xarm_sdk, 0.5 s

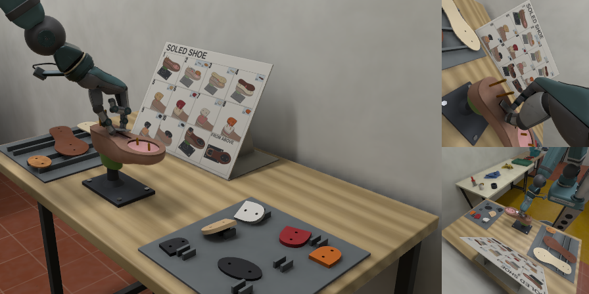R 242 455 937, 32 0 -95, -3 100 -1, 4, tips 15 33 125, 16 59 125, 7 45 63. Base. Camera 1149 -85 1306, -68 63 -37, 68 73 0
arm.set_servo_cartesian([242.4, 455.0, 936.5, -179.4, 18.6, -178.1])
arm.set_gripper_position(36)
arm.move_thumb(15.4, 33.2, 124.7)
arm.move_index(15.7, 59.1, 125.4)
arm.move_middle(6.6, 45.4, 62.8)
base.move(0.0, 0.0, 0.0)

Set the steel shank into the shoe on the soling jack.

arm.set_servo_cartesian([241.8, 454.6, 935.2, -179.4, 18.6, -178.0])
arm.set_gripper_position(93)
arm.move_thumb(15.4, 30.1, 124.6)
arm.move_index(15.6, 64.0, 125.2)
arm.move_middle(6.6, 45.4, 62.7)
